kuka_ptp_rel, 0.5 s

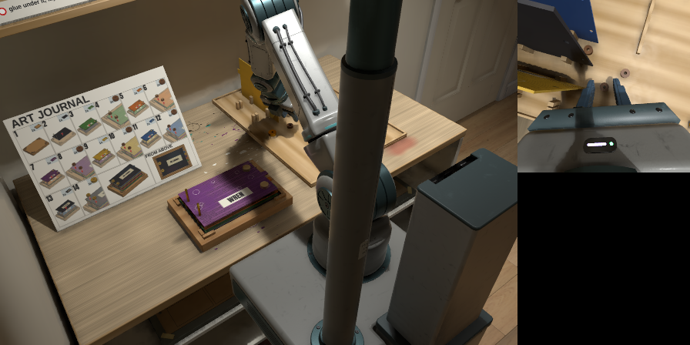R joints 5 48 -16 101 -41 19 -88, 598 -257 53, 17 -47 -87, -94 -35 0, 34. Torso joints 556. Base. Camera -352 448 863, 64 -39 -66, -56 -83 -5

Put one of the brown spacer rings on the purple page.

PTP_REL {A1 -0.45, A2 1.51, A3 -0.65, A4 -0.30, A5 -0.24, A6 -1.11, A7 0.98}
